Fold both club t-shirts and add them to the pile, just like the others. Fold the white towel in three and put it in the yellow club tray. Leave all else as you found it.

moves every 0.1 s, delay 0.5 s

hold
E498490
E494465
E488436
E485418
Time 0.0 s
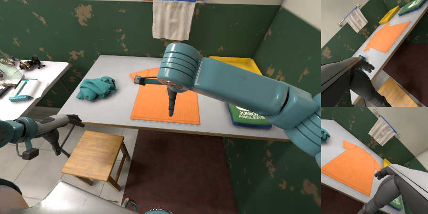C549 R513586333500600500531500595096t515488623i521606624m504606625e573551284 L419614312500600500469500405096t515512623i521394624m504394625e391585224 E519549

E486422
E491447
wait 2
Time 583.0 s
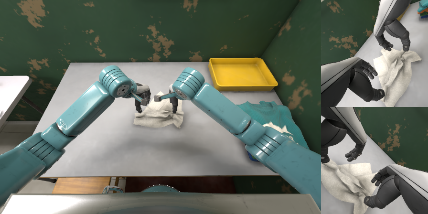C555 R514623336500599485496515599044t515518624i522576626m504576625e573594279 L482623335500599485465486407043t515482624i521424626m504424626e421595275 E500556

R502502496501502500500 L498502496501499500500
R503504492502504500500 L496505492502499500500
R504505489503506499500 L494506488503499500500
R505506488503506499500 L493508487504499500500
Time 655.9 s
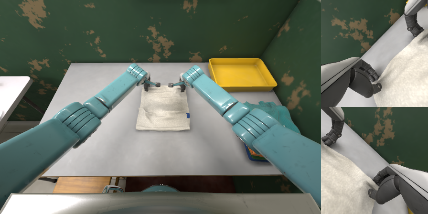C555 R530645377500600501505499600009t516538621i521560623m504564624e564585290 L482644379500600501495501400014t516465622i521438624m504434624e446582292 E500556

R501506498t499490502i500505501 L499505498t499508501i500497500m500498500
Ri500505501m500504501 Lt499508501
R501505499t500490502i500504501 L499505499t500508502i500497501
Rt500494502i500501501m500500501 Lt500504501i500501500m500501500
R501506499t500500501 Lt500500501i500501500m500501500
Rt501506499i500497499m500498499 Lt501493499i500504499m500502500
Rt501511497i500494498m500496498 Lt501489497i500507498m500504499
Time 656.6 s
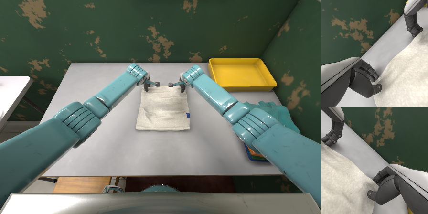C555 R529644377500600501505499600016t515534623i521564624m504565625e564585290 L482644379500600501495501400018t515468623i521435625m504434625e446582292 E500556

R502506499t501511497i500493498m500496498 Lt502487496i500508498m500505499
Rt502514496i500491498m500495499 Lt502486495i500509497m500505498
Rt502514495i499490497m500495499 Lt501488496i500508498m500505499
Rt502514495i499490497m500494499 Lt501487495i499509497m500505498
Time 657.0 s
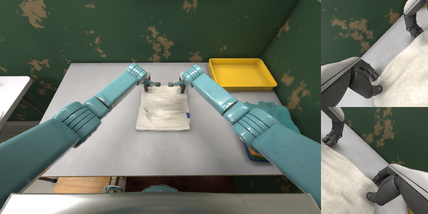C555 R529644377500600500505500600021t515530624i521566625m504566625e564585290 L482644379500600501495501400021t515470624i521434625m504434625e446582292 E500556

L499504499m500504499
R501505499t501510496 Lt501490496
R501506499t501507497i500493498 Lt501493497i500507498m500502500
Rt500504499i500495499m500499500 Lt501495499i500505499
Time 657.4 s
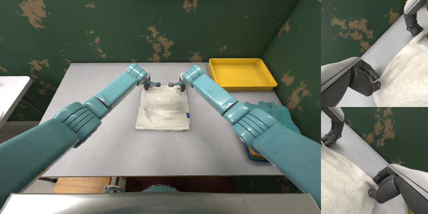C555 R529645377500600500505500600004t516542621i521559623m504562623e564585289 L482644379500600501495501400003t516458620i521442623m504439623e446582292 E500556

L498505500t501494498i500507498
Rt501506498i500494499m500498500 L499506499t501492497m500502500
Rt501510496i500492498m500497499 L499506499t501488495i500510497m500504499
Rt502515493i500488496m500495498 L499505499t501485494i500512496m500505499
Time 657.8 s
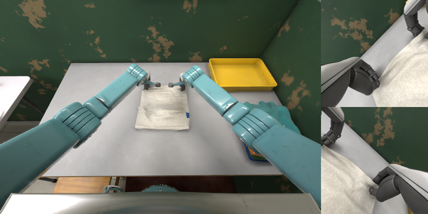C555 R529645377500600501505499600000t516545621i520558623m504557623e564585290 L482645379500600501495501400000t516456620i520442623m504442623e446582292 E500556

Rt502516493m500495498 Lt502484493m500505498
Rt502517492i499488495 Li499513495m500505498
Ri499487495m500495498 Lt501483493m500505498
Rt502517492 Li499514495
Lt502483492
Lt502483492m501506498
Rt502518492 Li499515494
Lt502483492
Lt502482492m500506497
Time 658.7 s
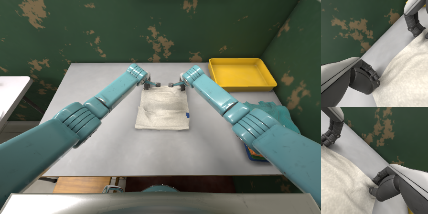C555 R530645377500600501505499600000t516544621i521557624m504555623e564585290 L482644379501600501495501400000t516455621i521443624m504444624e446582292 E500556

Ri499486495m501495498
R500506499 Li498516494
hold
hold
Lm500507497
Lt503481491i500516493
Li500516493
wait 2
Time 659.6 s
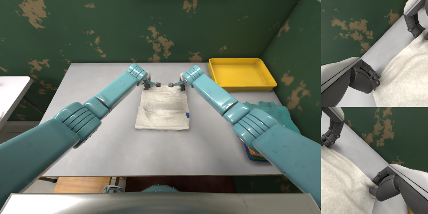C555 R530644377500600501505499600000t516544622i521557624m505555624e564585290 L482644379501600501495501400000t515455622i520443625m504445624e446582292 E500556

hold
hold
hold
hold
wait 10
